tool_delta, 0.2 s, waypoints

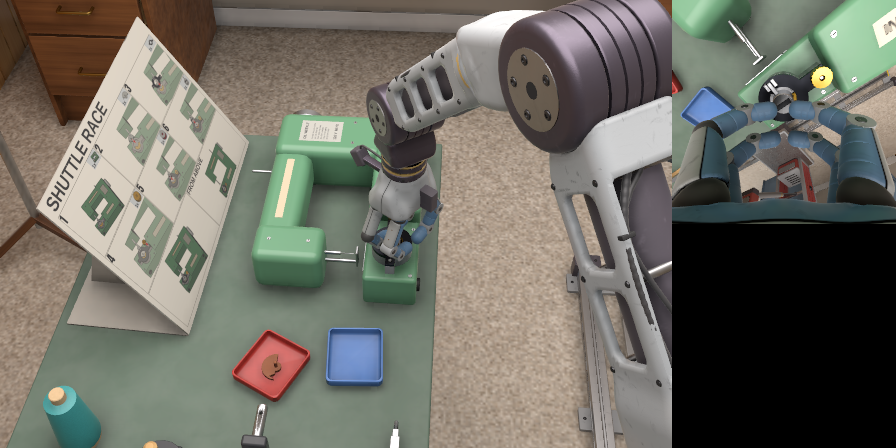R 56 898 759, 0 100 0, 67 0 74, 11, tips 18 -14 130, 18 13 131, -18 12 131, -18 -12 131. Base. Camera 999, -3 75 66, 100 4 0

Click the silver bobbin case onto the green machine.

R500500502500500500498t500501500i500497499m500497499r500503499
